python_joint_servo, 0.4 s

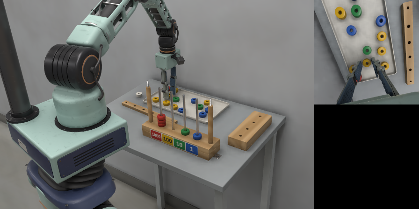R joints -22 65 7 70 -8 46 110, 579 269 30, -1 0 -100, -98 -18 1, 36. Torso joints 414. Base. Camera -379 -819 781, 55 68 -49, 75 -66 -7
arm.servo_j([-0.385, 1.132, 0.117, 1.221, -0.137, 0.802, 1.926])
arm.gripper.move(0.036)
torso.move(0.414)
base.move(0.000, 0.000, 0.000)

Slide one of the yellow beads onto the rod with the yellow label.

arm.gripper.move(0.022)
